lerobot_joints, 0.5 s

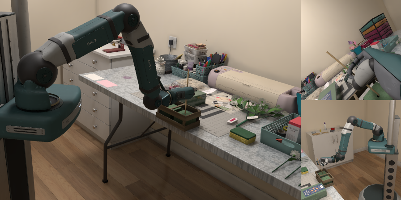R joints -43 59 104 -70 76, 537 492 163, 18 97 -18, 98 -15 16, 0, tips 19 37 107, 19 52 108, 7 44 64. Torso joints 623. Camera 459 -925 655, -6 93 -37, 100 8 5
{"j1.pos": -42.9, "j2.pos": 59.1, "j3.pos": 103.7, "j4.pos": -69.8, "j5.pos": 76.3, "grip.pos": 0, "thumb_x.pos": 18.8, "thumb_y.pos": 37.5, "thumb_z.pos": 106.6, "index_x.pos": 19.0, "index_y.pos": 52.5, "index_z.pos": 108.1, "middle_x.pos": 6.8, "middle_y.pos": 44.4, "middle_z.pos": 64.3, "t1.pos": 622.6}

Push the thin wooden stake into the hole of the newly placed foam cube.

{"j1.pos": -43.1, "j2.pos": 60.1, "j3.pos": 102.6, "j4.pos": -69.3, "j5.pos": 76.0, "grip.pos": 0, "thumb_x.pos": 18.2, "thumb_y.pos": 40.3, "thumb_z.pos": 105.4, "index_x.pos": 19.5, "index_y.pos": 49.9, "index_z.pos": 106.6, "middle_x.pos": 6.8, "middle_y.pos": 44.5, "middle_z.pos": 64.3, "t1.pos": 622.6}
